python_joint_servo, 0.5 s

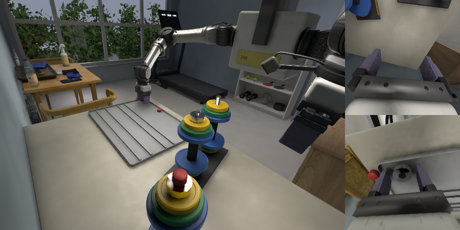R joints 77 71 -110 96 81 -58 29, 442 -476 28, 0 0 -100, 2 100 0, 61. L joints 101 50 -98 78 105 -86 -54, 607 348 308, 2 -17 -99, -99 -14 0, 94. Torso joints 382. Base. Camera 977 396 479, -59 -65 -48, -76 65 6
right.servo_j([1.342, 1.236, -1.919, 1.670, 1.420, -1.020, 0.507])
right.gripper.move(0.061)
left.servo_j([1.764, 0.872, -1.717, 1.362, 1.834, -1.501, -0.947])
left.gripper.move(0.094)
torso.move(0.382)
base.move(0.000, 0.000, 0.000)

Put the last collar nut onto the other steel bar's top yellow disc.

right.servo_j([1.329, 1.221, -1.935, 1.651, 1.418, -0.990, 0.508])
left.servo_j([1.763, 0.872, -1.717, 1.363, 1.834, -1.500, -0.947])
